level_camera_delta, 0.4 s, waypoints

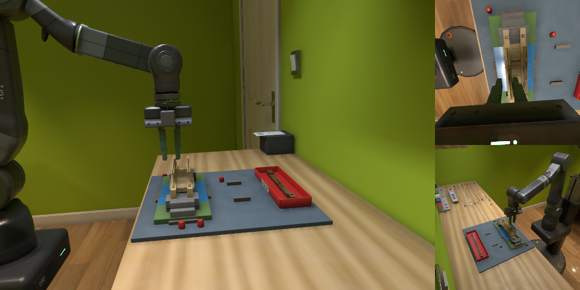R -123 179 758, -1 100 0, 99 1 10, 21. Base. Camera 1148, -1 21 98, 100 4 0

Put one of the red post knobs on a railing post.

R458511629501500499504 B500500500
